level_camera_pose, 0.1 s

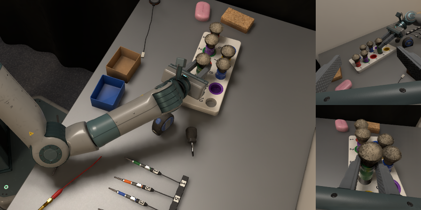R 168 1022 792, 47 43 77, 85 0 -52, 32. L -15 833 1096, 61 26 -74, -78 4 -63, 128. Camera 1107, 2 85 53, 100 -2 0
R542755448547543577585500448032 L496708524561526426422504437128

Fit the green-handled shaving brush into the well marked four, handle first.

R542758448547543577585500448000
